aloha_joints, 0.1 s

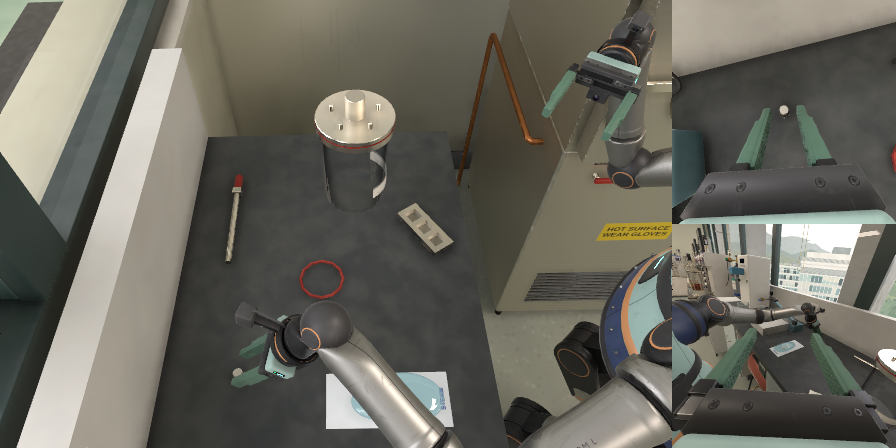R joints 48 0 -6 116 94 -90 163, 348 23 311, -14 99 -7, 99 14 0, 80. L joints 34 65 -15 86 -136 78 36, 525 585 54, 50 36 -79, 58 -81 0, 37. Torso joints 277. Camera 165 710 864, 44 -42 -79, -71 -70 -3
[0.592, 1.137, -0.256, 1.500, -2.376, 1.363, 0.637, 0.46, 0.834, 0.003, -0.108, 2.022, 1.642, -1.579, 2.844, 1.00, 0.277]

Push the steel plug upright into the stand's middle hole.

[0.591, 1.135, -0.256, 1.496, -2.379, 1.357, 0.636, 0.46, 0.834, 0.003, -0.109, 2.022, 1.642, -1.579, 2.843, 1.00, 0.277]
